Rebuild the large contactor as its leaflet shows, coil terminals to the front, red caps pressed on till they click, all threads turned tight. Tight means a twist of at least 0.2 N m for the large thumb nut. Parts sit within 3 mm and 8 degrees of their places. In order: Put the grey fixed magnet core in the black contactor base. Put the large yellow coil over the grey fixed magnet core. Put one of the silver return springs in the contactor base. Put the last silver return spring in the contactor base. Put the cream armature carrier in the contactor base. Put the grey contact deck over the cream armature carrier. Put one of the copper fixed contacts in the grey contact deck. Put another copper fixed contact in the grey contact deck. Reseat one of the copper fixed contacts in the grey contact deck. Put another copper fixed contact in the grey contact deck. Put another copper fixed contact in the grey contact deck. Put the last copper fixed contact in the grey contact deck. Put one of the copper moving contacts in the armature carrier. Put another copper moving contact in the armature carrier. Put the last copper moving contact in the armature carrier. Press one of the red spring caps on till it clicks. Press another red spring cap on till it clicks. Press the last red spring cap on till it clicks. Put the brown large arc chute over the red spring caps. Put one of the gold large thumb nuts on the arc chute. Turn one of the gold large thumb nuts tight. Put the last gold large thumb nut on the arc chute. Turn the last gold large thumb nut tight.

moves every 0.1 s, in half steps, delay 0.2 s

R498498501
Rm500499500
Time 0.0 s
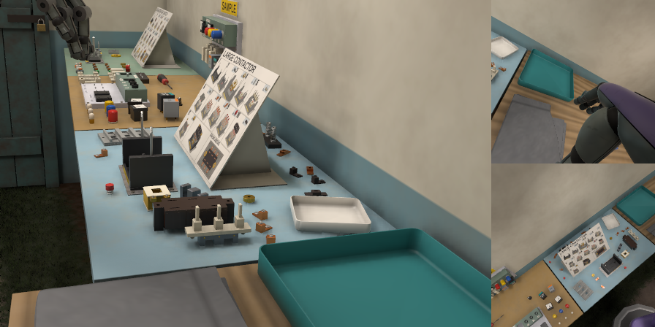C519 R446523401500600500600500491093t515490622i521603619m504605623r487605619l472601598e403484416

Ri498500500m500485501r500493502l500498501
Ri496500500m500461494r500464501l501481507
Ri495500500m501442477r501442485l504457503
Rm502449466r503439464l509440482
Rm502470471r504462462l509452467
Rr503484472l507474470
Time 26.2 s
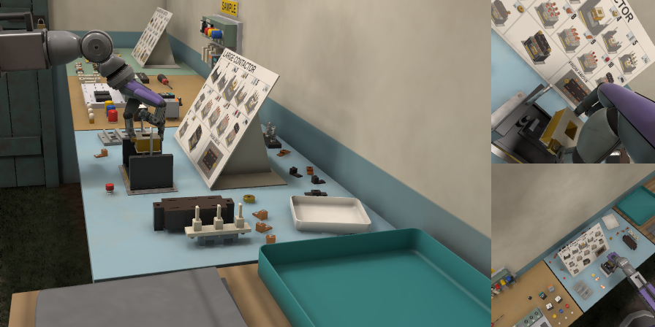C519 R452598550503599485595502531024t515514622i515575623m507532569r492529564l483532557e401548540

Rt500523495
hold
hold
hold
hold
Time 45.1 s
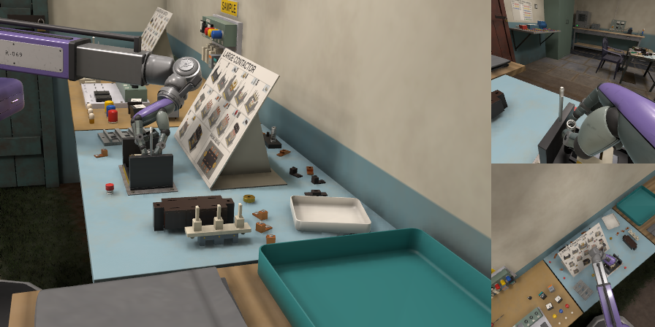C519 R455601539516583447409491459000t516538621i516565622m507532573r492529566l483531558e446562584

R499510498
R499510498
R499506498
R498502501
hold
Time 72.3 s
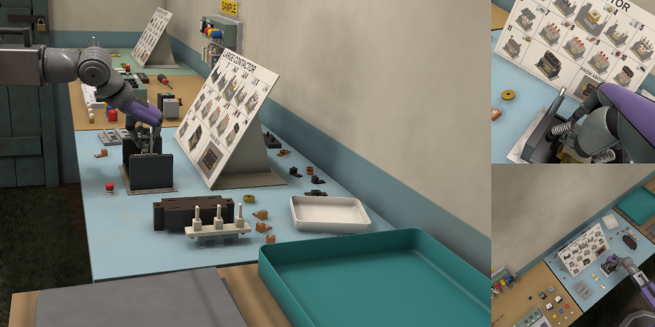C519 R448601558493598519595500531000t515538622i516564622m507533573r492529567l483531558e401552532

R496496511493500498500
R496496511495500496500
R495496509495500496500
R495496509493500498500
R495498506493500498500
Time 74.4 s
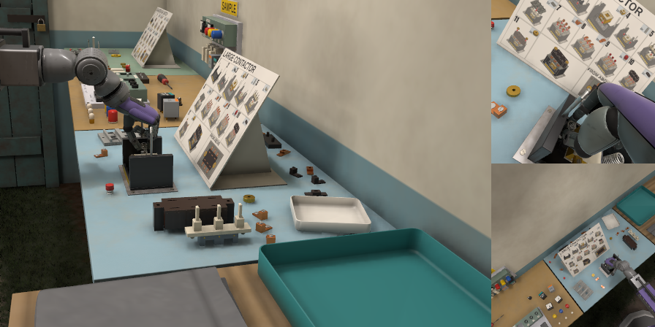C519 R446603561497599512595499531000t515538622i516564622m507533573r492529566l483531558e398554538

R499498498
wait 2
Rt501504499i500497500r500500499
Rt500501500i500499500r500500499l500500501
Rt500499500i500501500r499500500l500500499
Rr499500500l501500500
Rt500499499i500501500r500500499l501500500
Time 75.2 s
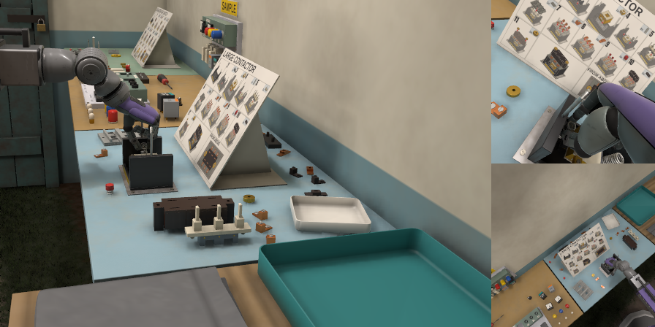C519 R446603561497599512595499531000t515536623i515565623m507533573r492529566l483531558e398554538

Ri500502500r501500500l500500501
Rt500496500i499505501
Rt500492500i499505500m500502504r500500504l500499505
Ri500503500m500502506r499501507l500500504
Ri500501500m500502507r499501505l500501508
Ri500498500m500502509r499501503l500501505
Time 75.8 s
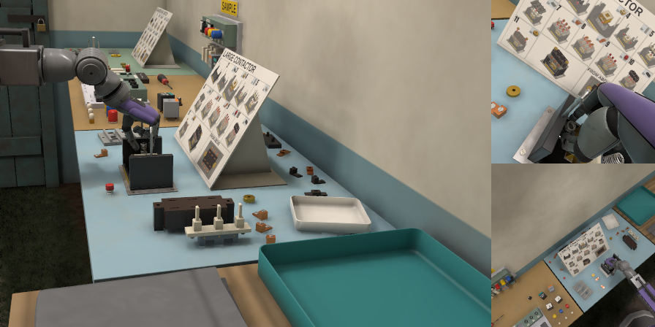C519 R447603561497599512595499531008t514529622i515569623m507534576r492529570l483531561e398554538

Rm500501506r500501503
Rm500501506r500501503l500501502
R502498499r500501503l500501502
Rr499501503l500501502
R502498499l500500504
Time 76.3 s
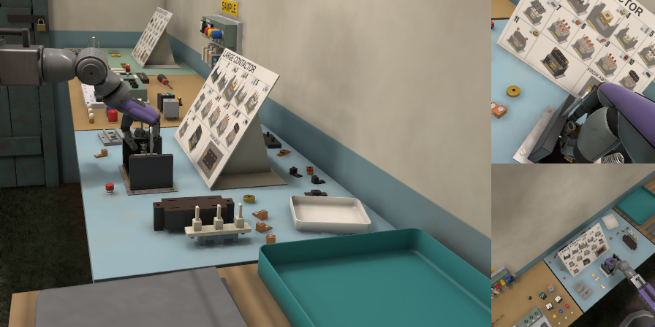C519 R447603561497599512595499531009t514528622i515568623m507536586r492531576l482532567e398554538

hold
Rl500500502
hold
R499496498t500501500i500498500
R497476500t501502500i501497500
R497452500t501507499i501492499m500499498r501499497l501500499
R501432492500502500500t500502500i500499500m499500500r500499500l500500501
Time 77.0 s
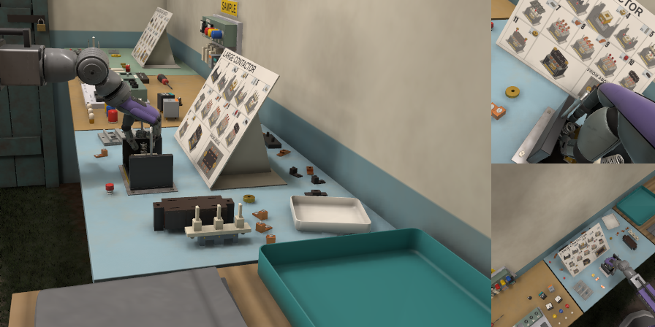C519 R447602561497599512595499531008t515528622i515566623m507536586r491532578l482532570e399553538

R508426478500510500500
R524432453499524498500
R539442426497538500500m500501501
R548444409497546500500t500499500r500500499
R553440403496552501500
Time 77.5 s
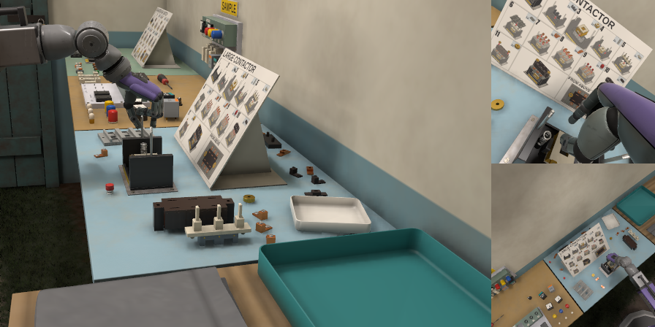C519 R451586553499599511599499517005t515531622i515565623m506536586r491531579l482532570e401540535

R553446403494552499500
R553464403494552499500
R555494399494554499500
R559524393496556501500
R559540390494558502500
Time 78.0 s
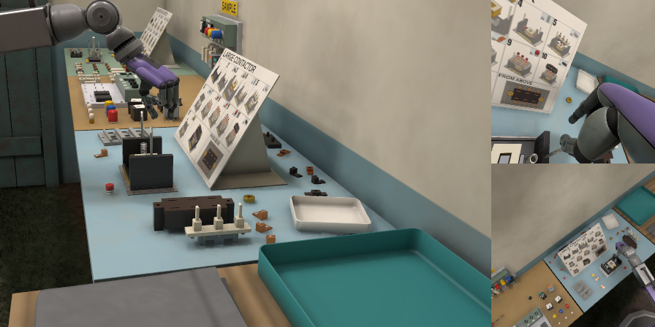C519 R465576529503600508596499473006t515530622i515565623m506537587r491531578l482532570e411531527

R561540389494560502500
R560538392494558502500
R561538389495558504500
R561538389495560504500
R562538388495560504500
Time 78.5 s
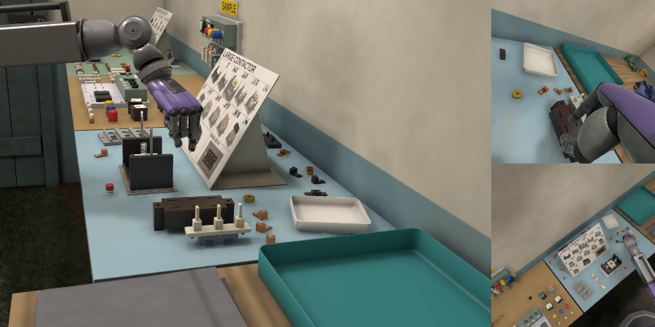C519 R480586503503600503573500431006t515530622i515565623m506537587r491531578l482532570e431538517

R559536393497556502500
R555534401497552502500
R544528420497544502500
R532524440497532502500
R517514466498518501500
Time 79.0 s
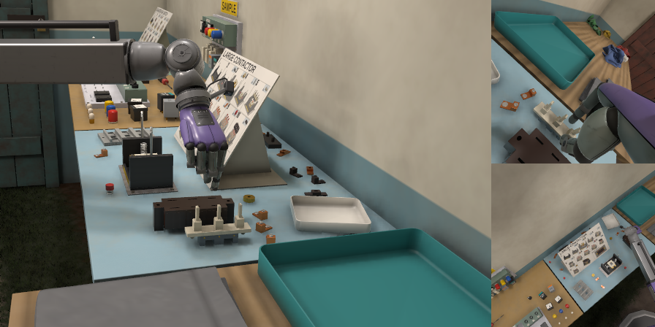C519 R494595478501600501534501406006t515530622i515565623m506537587r491531578l482532570e456545504

hold
hold
hold
R496512498
R498522497499500498500
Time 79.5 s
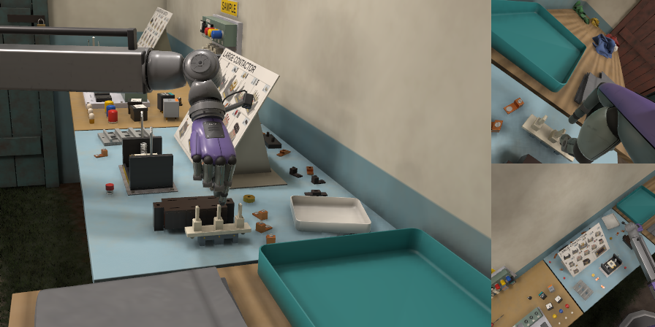C519 R497596474500600500527500404006t515530622i515565623m506537587r491531578l482532570e461547501

R498528497
R499524498t500501500i500498500
R497514500t500505500i500495499
Ri501495499
Rt500504500
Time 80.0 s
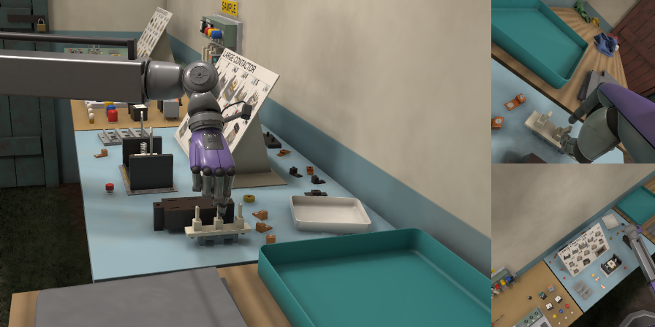C519 R497602474501600500527499404004t515531622i516563622m506537587r491531578l482532570e460552501

Rt500504500i500502500
Ri499504501
Rt500504500i499504501
Rt500499500
Ri500498500
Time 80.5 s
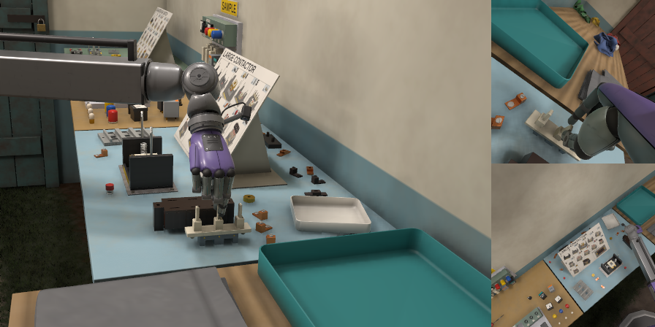C519 R497602474501600500527499404000t515536622i516563622m506537587r491531578l482532570e460552502

Ri501496499
Ri501495499
hold
Ri499504501
hold
Ri499503501
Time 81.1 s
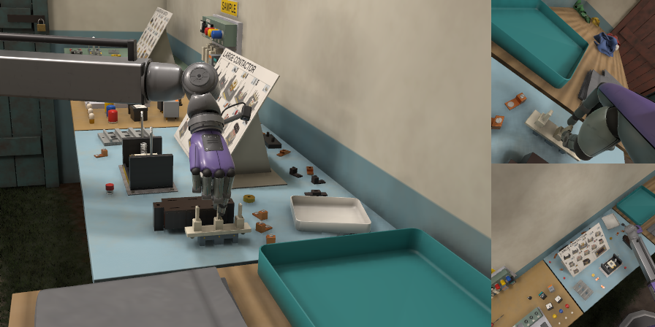C519 R497602474501600500527499404000t515535622i516559622m506537587r491531578l482532570e460552501

Ri500497500
Ri500496499
Ri501495499
hold
Ri499504501
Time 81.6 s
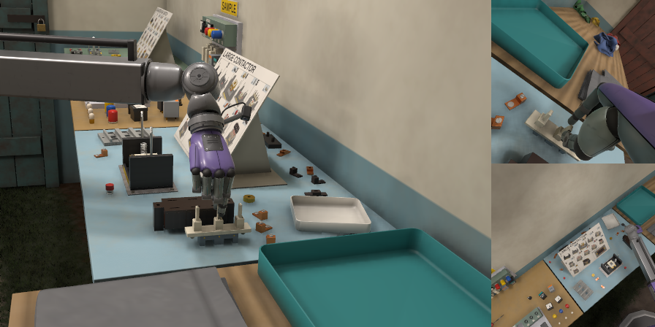C519 R497602474501600500527499404000t515535622i516560622m506537587r491531578l482532570e460552501

hold
Ri499502500
Ri500497499
Ri500498500
Ri499503501
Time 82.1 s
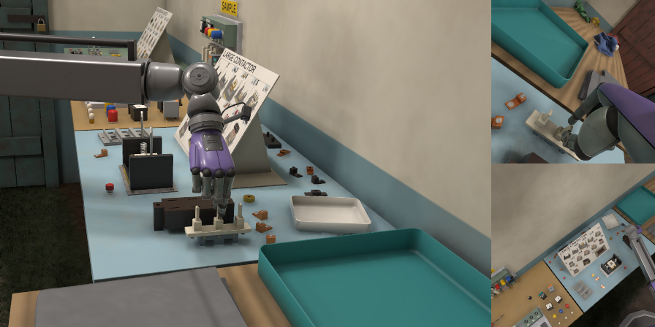C519 R497602474501600500527499404000t515535622i516561622m506537587r491531578l482532570e460552501

hold
Ri500499500
Ri500496499
Ri501495499
hold
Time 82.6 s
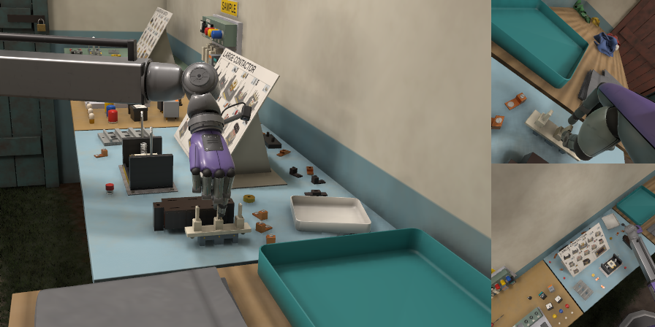C519 R497602474501600500527499404000t515535622i516561622m506537587r491531578l482532570e460552502

Ri499504501
hold
Ri499503501
Ri500497499
Ri501496499
hold
Ri499504501
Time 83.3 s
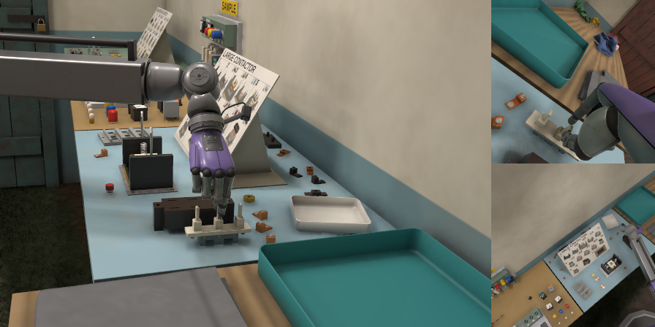C519 R497602474501600500527499404000t515535622i516561622m506537587r491531578l482532570e460552501

Ri499506501
Ri499504501
Ri500501500
hold
Ri500499500
Ri500501500
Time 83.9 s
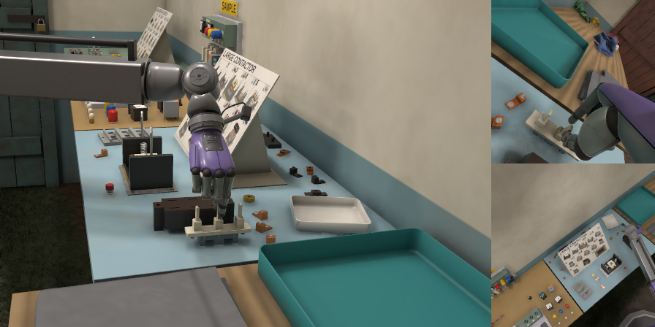C519 R497602474501600500527499404000t515535622i516563622m506537587r491531578l482532570e460552501

Ri500501500
Ri500497500
Ri500497500
Ri500499500
Ri500499500
Ri500496499
Ri501495499
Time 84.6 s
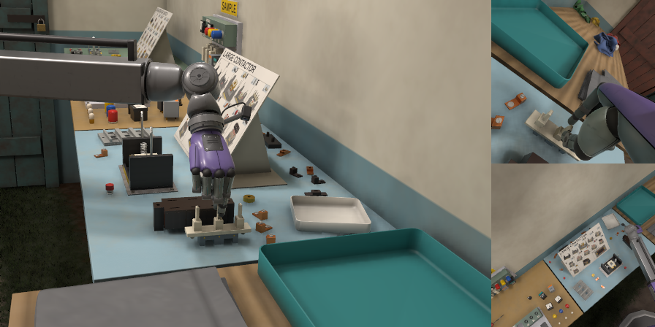C519 R497602474501600500527499404000t515535622i516562622m506537587r491531578l482532570e460552501

hold
Ri500499500
Rt500501500i499503501
Rt501509497i501494499m500499498r500500498l501500499
Rt502519492i503483494m501498496r501499496l502500497
Rt503524489i504477491m501498496l502499496
R499488498t503522490m500498496r500499496l502499496
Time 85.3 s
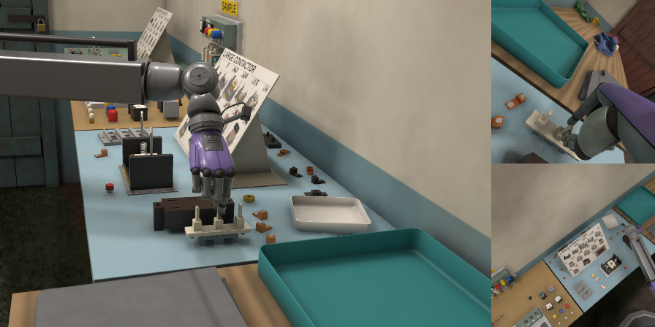C519 R497602474501600500527499404000t515537621i517558621m506536586r491531578l482532569e460552502

R498468497t503523490m500498496r500499496l501499496
R492442506500494500500m500498496r500499496l501499496
R481418525500484500500m500499496r500499496l501499496
R468414550500470500500t505523489m500499496r500499496l501500496
R457424572500458500500m500499496r500499496
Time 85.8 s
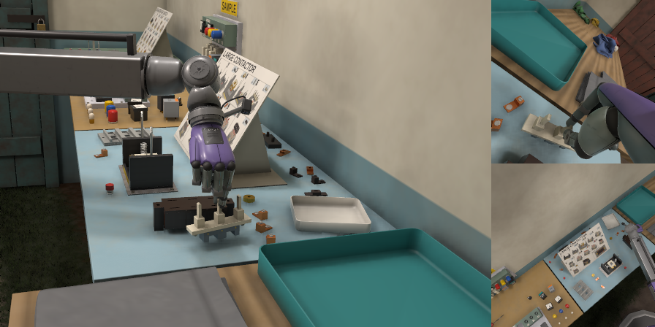C519 R496596475500600500529499404000t514539621i518556621m506534581r492530572l484530563e458544503

R446442587500448500500i503479491m500499496r500499496
R440450595500440500500t506522489m501499496r500499496l500501498
R436452600500438500500m501499496r500500496
R436452603501436502500t506523489m500499496
R438450602501436502500m500499496r500500497l500500499
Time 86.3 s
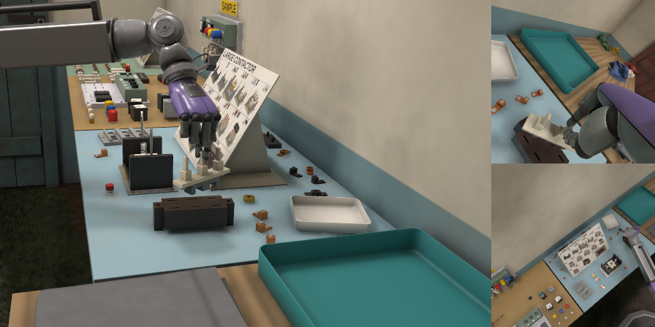C519 R486581492500600499560499420000t514539621i517556621m507533576r492528568l484530559e441534512

R438450602503436500500
R436448603503436500500m500500497r500500497
R436448603503436500500
R436450603503436500500
R436456606503436500500
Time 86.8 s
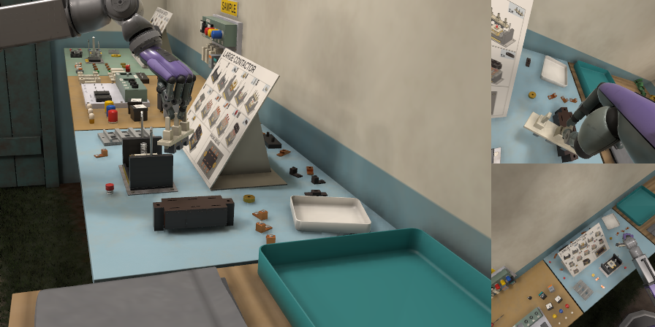C519 R469568520500600499595499468000t515538621i517556621m507532571r492528564l483531556e415523525

R436474603501436502500
R438496599501438502500
R449524581503448500500
R465550553503466500500
R482576526504482502500
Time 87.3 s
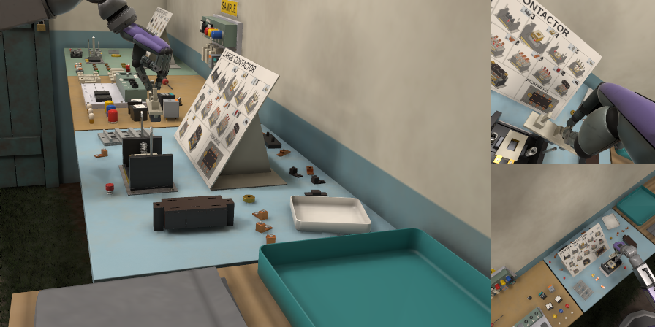C519 R455562543500600498599500516000t515538621i517556621m507532570r492528564l483531556e404519532

R495594506
R500590497501500502500
R499572496500502500500
R498544497
R498518497
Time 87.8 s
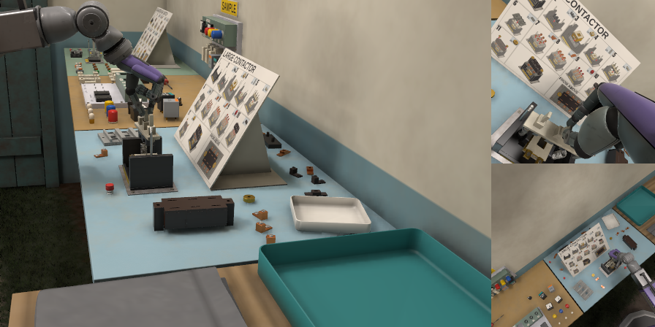C519 R451583550500600500595501532000t515538621i517556621m507532570r492528564l483531556e401538534

hold
hold
R499498498500506500500
R500498497500514500500
R500500497501516502500
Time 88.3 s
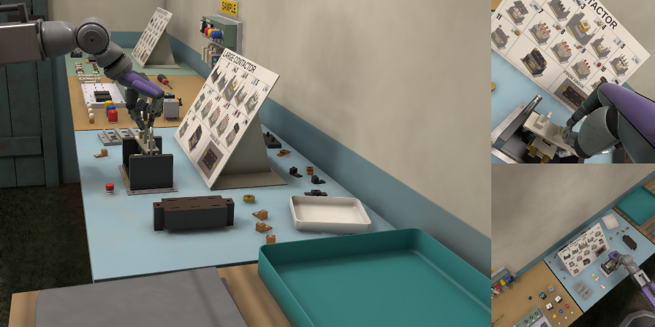C519 R451588550500600500595500531000t515538621i517556621m507532570r492528564l483531556e401540534

R500504497
R499508498
R499496498
Rt506523489i503480492
hold
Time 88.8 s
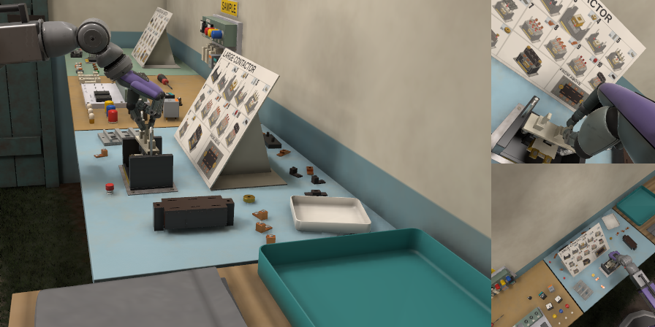C519 R451588550499600500597501523000t514539621i517556621m507532570r492528564l483531556e401540535

hold
Ri501478491
hold
hold
R498492497t507522489i504479492
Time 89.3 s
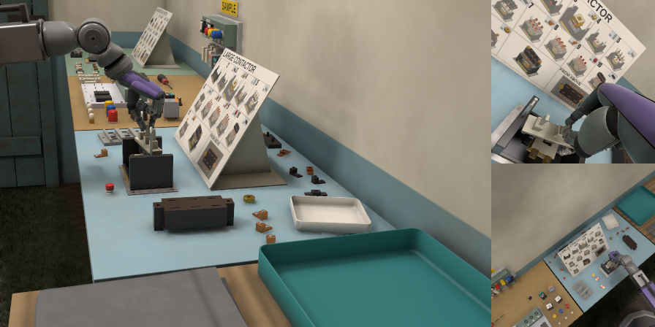C519 R451588550499600500597501523000t515539621i516557621m507532570r492528564l483531556e401540535

R498486497
hold
hold
hold
Rt503523488
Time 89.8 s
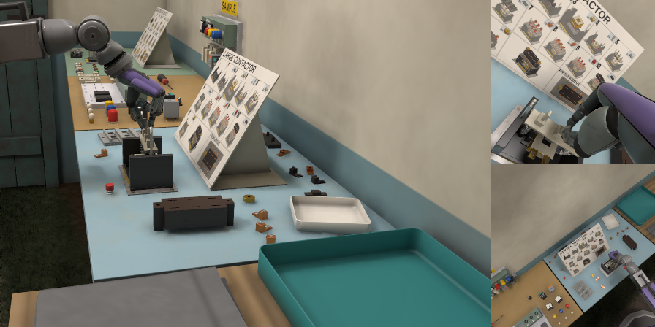C519 R451587550499600500597501523000t518538622i517556621m507532570r492528564l483531556e401539535

R499496498500494500500
R499498498500488503500
R498500497500486503500t501523488
R498500497500486503500
R498502497
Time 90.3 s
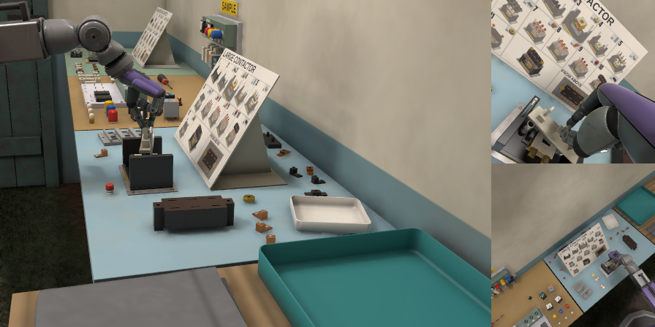C519 R451587550498600499596502529000t519538622i517556621m507532570r492528564l483531556e402539534

R499506498
R499508498
R499496498
R499494498t501523489
hold
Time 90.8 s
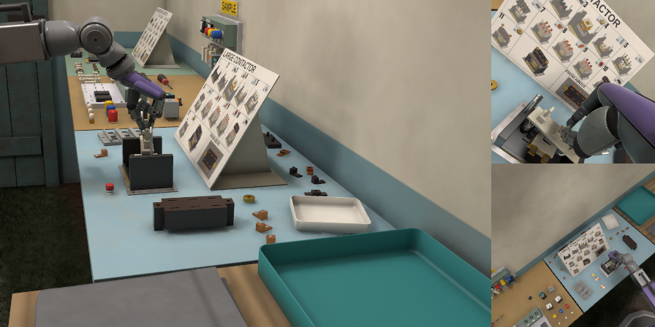C519 R451588550497600499594503533000t518538621i517556621m507532570r492528564l483531556e403540533

hold
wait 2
R498492497
R498488497
R499488498
hold
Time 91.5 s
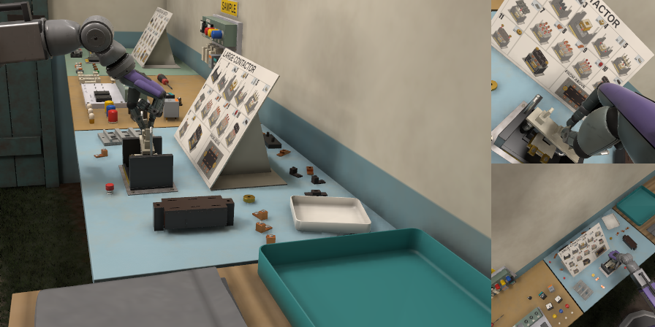C519 R451587550497600499594503533000t517538622i517556621m507532570r492528564l483531556e403539533

Rt501524489
hold
hold
R498498497500498500500
R498502497497496500500
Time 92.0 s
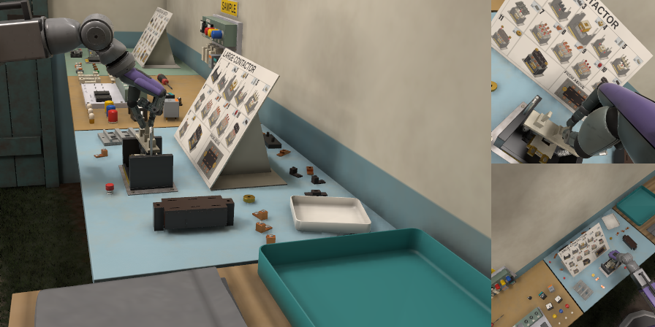C519 R451586550497600499594503533000t514538622i517556621m507532570r492528564l483531556e403538533

R499506498
R499506498t506524488
R499506498
R498508497
R498506497
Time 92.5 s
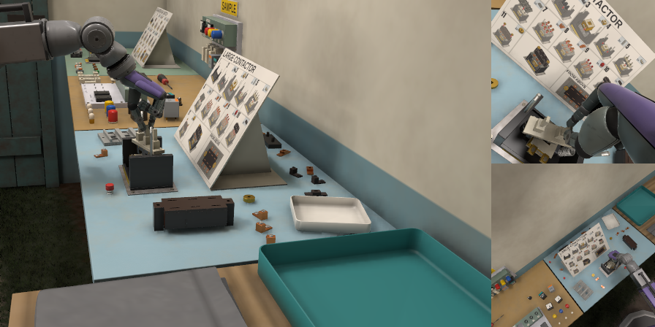C519 R451588550497600498594503534000t513538622i517556621m507532570r492528564l483531556e403540533

R499494498
R499494498
hold
hold
Rt507524488
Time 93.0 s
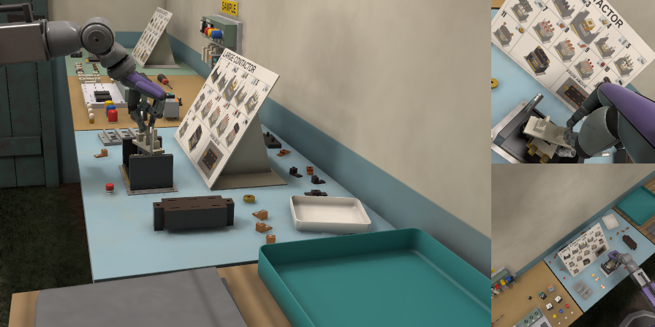C519 R451588550497600498594503534000t513539621i517556621m507532570r492528564l483531556e403540534

hold
R498496497
R498492497
R498488497
hold
hold
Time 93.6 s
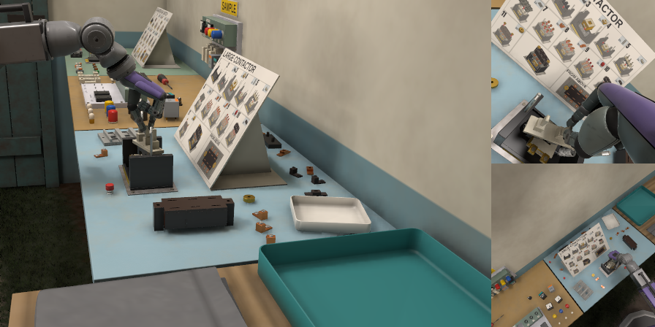C519 R451588550497600498594504534000t514538622i517556621m507532570r492528564l483531556e403539533

hold
hold
R496496501
hold
R496500501
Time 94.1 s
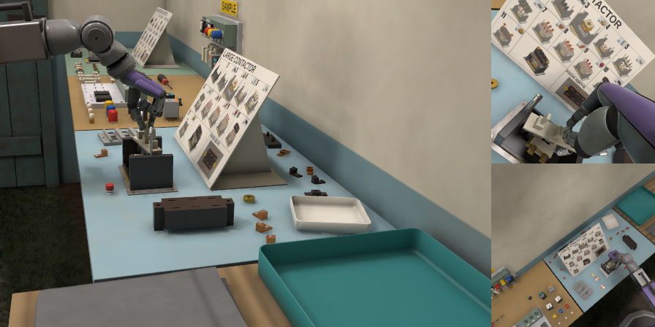C519 R451587550497600498594504534000t514538622i517556621m507532570r492528564l483531556e403539533

R496504498
R496508498
R499496498t507524488i503481493
hold
hold
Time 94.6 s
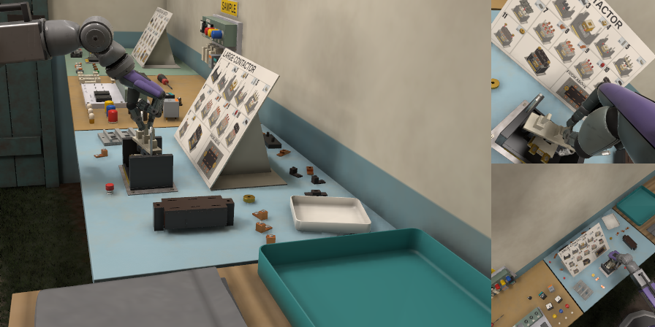C519 R451588550497600498594503534000t514539622i517556621m507532570r492528564l483531556e403539534

Rt506525487i500480491
hold
hold
R498490497t507524488i503480492
R498486497
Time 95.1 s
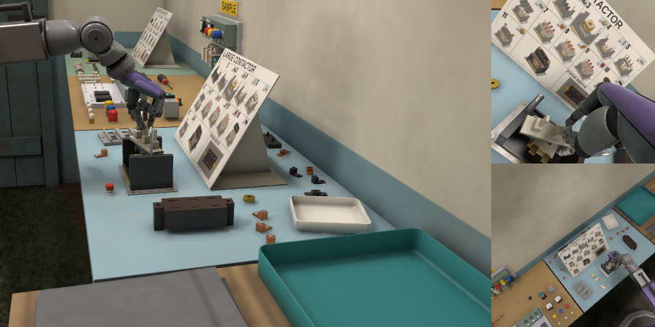C519 R451588550497600498594504534000t516539621i517557621m507532570r492528564l483531556e403539534

hold
hold
Rt502522489i504479492
R497494500
hold
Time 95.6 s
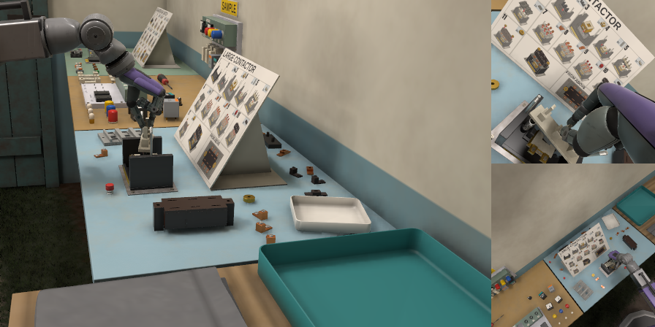C519 R451587550497600498594504534000t520540621i516558621m507532570r492528564l483531556e403538534

hold
R499496496502494499500t500521489i504478491
R499496496503486498500
R499496496503480498500
R499496496503480498500
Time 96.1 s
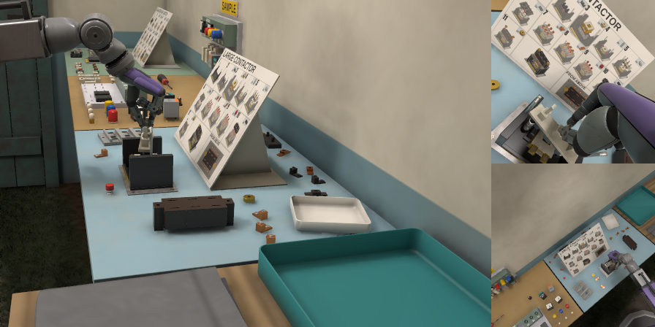C519 R451586550498600498593503537000t519540621i516558621m507532570r492528564l483531556e403538532

R498496494504480499500
R498496494504482499500
R499496496502488499500t500522489
hold
hold
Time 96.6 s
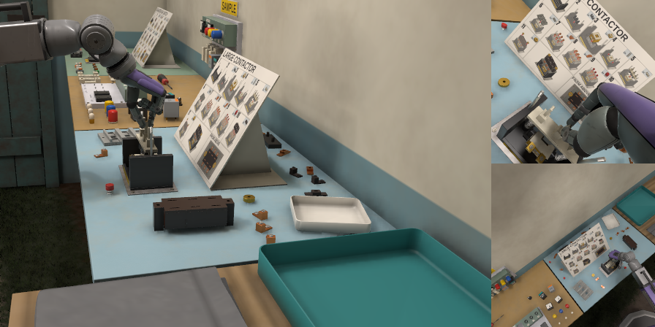C519 R451586550499600500586501551000t518540621i517558621m507532570r492528564l483531556e405539528

hold
hold
hold
hold
hold
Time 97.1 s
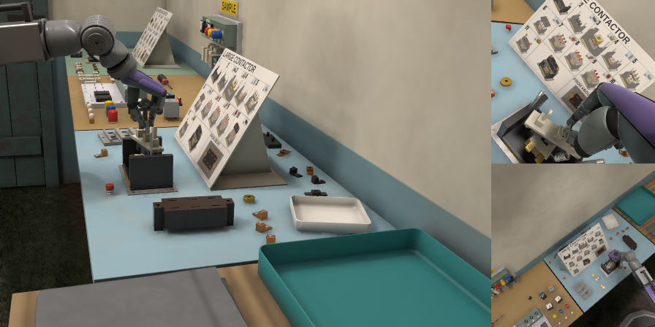C519 R451586550499600500585501552000t516540621i517558621m507532570r492528564l483531556e405539528

hold
hold
hold
hold
hold
